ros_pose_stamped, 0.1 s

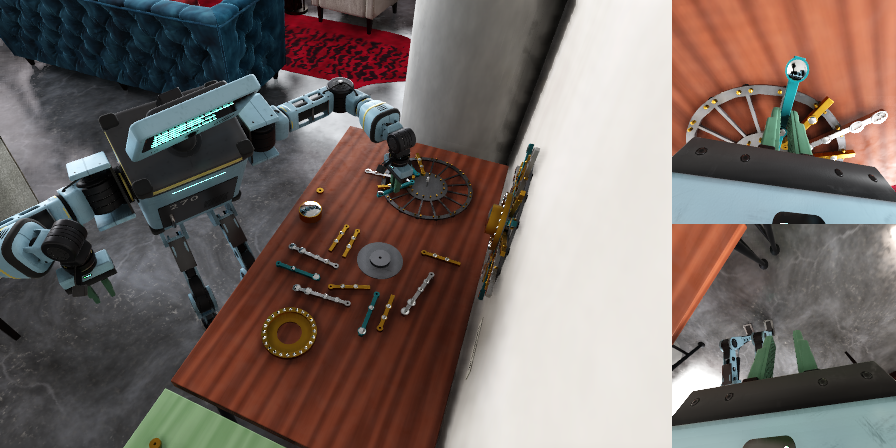R 356 -344 198, 1 0 -100, 0 -100 0, 26. L 357 614 58, 0 1 -100, -99 13 0, 11. Base. Camera 1177 -197 1120, -56 38 -74, 56 83 0
right_pose: {position: {x: 0.3557, y: -0.3443, z: 0.1977}, orientation: {x: 1.000, y: 0.000, z: 0.003, w: 0.002}}
right_gripper: {position: 0.0259}
left_pose: {position: {x: 0.3571, y: 0.6139, z: 0.0579}, orientation: {x: -0.661, y: 0.750, z: 0.003, w: 0.000}}
left_gripper: {position: 0.0111}
base: {forward: 0.0000, left: 0.0000, turn_left: 0.000}

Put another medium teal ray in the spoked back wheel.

right_pose: {position: {x: 0.3558, y: -0.3444, z: 0.1976}, orientation: {x: 1.000, y: 0.000, z: 0.003, w: 0.002}}
left_pose: {position: {x: 0.3584, y: 0.6191, z: 0.0399}, orientation: {x: -0.658, y: 0.753, z: 0.005, w: 0.003}}
left_gripper: {position: 0.0000}
